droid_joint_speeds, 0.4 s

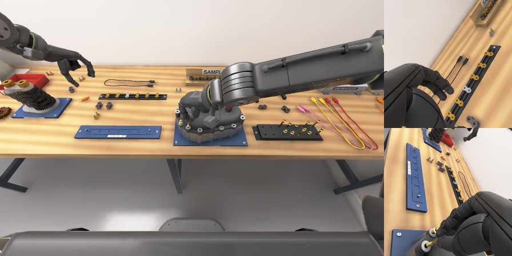R joints 117 36 -112 128 69 -39 53, 420 11 1012, 6 10 -99, 59 80 11, 0, tips 12 34 104, 19 42 105, 5 48 106, -9 36 47, -18 35 43. L joints 111 73 -97 95 98 -65 0, 543 362 1071, 0 -1 -100, -92 39 0, 46, tips 13 -10 104, 20 -69 105, 5 -68 105, -8 -34 55, -18 -33 50. Torso joints 687. Base. Head 0 53. Camera 128 1 1349, 60 0 -80, 0 -100 0

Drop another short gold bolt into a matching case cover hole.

[-0.07, 0.00, -0.02, 0.00, -0.12, 0.00, 0.05, 1.00, 0.000, 0.000, 0.000, 0.000, 0.000, 0.000, 0.000, 0.000, 0.000, 0.000, 0.000, 0.000, 0.000, 0.000, 0.000, 0.00, 0.00, 0.00, 0.00, 0.00, 0.00, 0.00, 0.43, 0.000, 0.000, 0.000, 0.000, 0.000, 0.000, 0.000, 0.000, 0.000, 0.000, 0.000, 0.000, 0.000, 0.000, 0.000, 0.000, 0.000, 0.000, 0.000, 0.00, 0.00]
